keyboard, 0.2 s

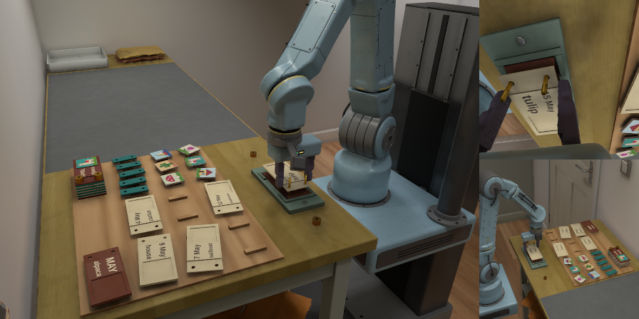R 85 421 732, -1 100 -1, -92 -1 -39, 57. Camera 1247, 0 45 89, 100 1 0

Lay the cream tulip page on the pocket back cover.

> f4 x5
